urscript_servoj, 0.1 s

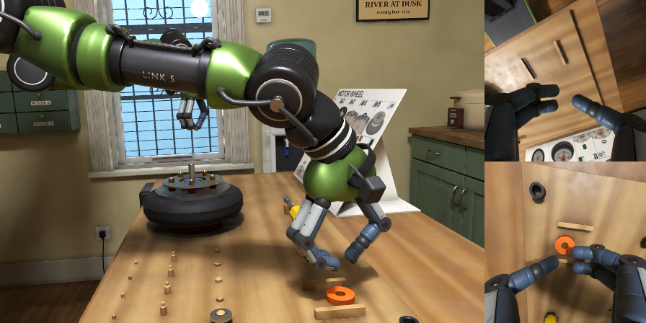R joints 15 22 57 25 -46 139, 638 -337 60, 0 0 -100, -97 -23 0, 16, tips 0 -17 130, 12 16 131, -12 16 130. L joints 13 -7 111 -29 -77 -133, 444 359 169, 0 0 -100, 49 87 0, 16, tips 0 17 129, 12 -16 131, -12 -16 131. Torso joints 837. Base. Camera 486 -800 284, 7 98 -18, 100 -8 -4
servoj([0.2650, 0.3839, 0.9991, 0.4442, -0.7965, 2.4234]) # right
rq_move(222) # right
set_thumb([0.000, -0.017, 0.130]) # right
set_index([0.012, 0.016, 0.131]) # right
set_middle([-0.012, 0.016, 0.130]) # right
servoj([0.2322, -0.1145, 1.9427, -0.5028, -1.3397, -2.3268]) # left
rq_move(223) # left
set_thumb([0.000, 0.017, 0.129]) # left
set_index([0.012, -0.016, 0.131]) # left
set_middle([-0.012, -0.016, 0.131]) # left
set_torso([0.837])
set_base([0.000, 0.000, 0.0000])

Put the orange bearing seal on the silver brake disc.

servoj([0.2652, 0.3887, 0.9831, 0.4500, -0.7875, 2.4189]) # right
rq_move(213) # right
set_thumb([0.000, -0.021, 0.130]) # right
set_index([0.012, 0.020, 0.131]) # right
set_middle([-0.012, 0.020, 0.130]) # right
rq_move(222) # left
set_middle([-0.012, -0.015, 0.131]) # left
